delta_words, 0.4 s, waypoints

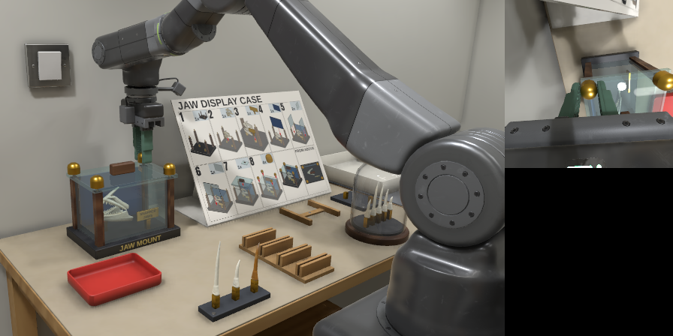R -229 284 1063, 1 100 0, 63 -1 -78, 24. Base. Camera 436, 1 27 96, 100 -4 0

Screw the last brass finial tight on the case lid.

R right 0 cw 28 open 15 B500500500
